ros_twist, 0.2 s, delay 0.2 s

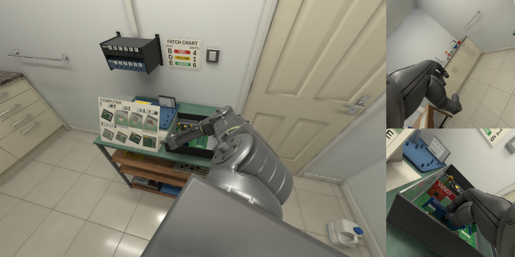R 444 -527 66, 5 -16 -99, 32 -93 17, 0, tips 11 35 103, 20 42 105, 5 43 106, -9 36 47, -18 35 43. L 528 302 378, 42 8 -91, -90 15 -40, 28, tips 13 -11 91, 13 -67 92, 5 -36 62, -8 -34 55, -18 -33 50. Base. Head -60 46. Camera 89 -68 775, 35 -61 -72, -87 -50 0

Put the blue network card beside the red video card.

right_twist: {linear: {x: 0.000, y: 0.006, z: -0.011}, angular: {x: 0.00, y: 0.00, z: 0.00}}
right_gripper: {position: 0.000}
right_thumb: {thumb_x: 0.000, thumb_y: 0.000, thumb_z: 0.000}
right_index: {index_x: 0.000, index_y: 0.000, index_z: 0.000}
right_middle: {middle_x: 0.000, middle_y: 0.000, middle_z: 0.000}
right_ring: {ring_x: 0.000, ring_y: 0.000, ring_z: 0.000}
right_little: {little_x: 0.000, little_y: 0.000, little_z: 0.000}
left_twist: {linear: {x: 0.000, y: 0.002, z: -0.001}, angular: {x: 0.00, y: 0.00, z: 0.00}}
left_gripper: {position: 0.029}
left_thumb: {thumb_x: 0.000, thumb_y: 0.000, thumb_z: 0.000}
left_index: {index_x: 0.000, index_y: 0.000, index_z: 0.000}
left_middle: {middle_x: 0.000, middle_y: 0.000, middle_z: 0.000}
left_ring: {ring_x: 0.000, ring_y: 0.000, ring_z: 0.000}
left_little: {little_x: 0.000, little_y: 0.000, little_z: 0.000}
cmd_vel: {linear: {x: 0.000, y: 0.000}, angular: {z: 0.00}}
head: {pan: 0.00, tilt: 0.00}
